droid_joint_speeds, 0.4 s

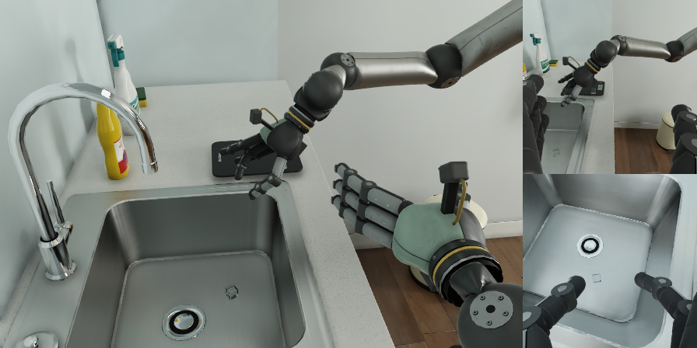R joints 42 19 -31 72 -40 -47 140, 784 -132 88, 66 22 -72, 34 -94 3, 51, tips 0 -35 145, 23 98 133, 0 34 147, -23 98 133. L joints 67 55 -77 76 -28 66 139, 613 175 273, 1 -100 -7, -100 -1 -4, 126, tips 0 76 145, 23 -74 147, 0 -74 147, -23 -74 147. Torso joints 861. Camera 830 620 596, -8 -83 -54, -99 10 -1

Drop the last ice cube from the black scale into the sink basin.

[-0.40, 0.38, 0.29, 0.71, -0.31, -0.24, 0.39, 0.56, 0.000, 0.000, 0.000, 0.000, 0.002, -0.002, 0.000, 0.000, 0.000, 0.000, 0.002, -0.002, 0.00, 0.00, 0.00, -0.01, 0.00, 0.00, 0.00, 0.00, 0.000, 0.000, 0.000, 0.000, 0.000, 0.000, 0.000, 0.000, 0.000, 0.000, 0.000, 0.000, 0.001]
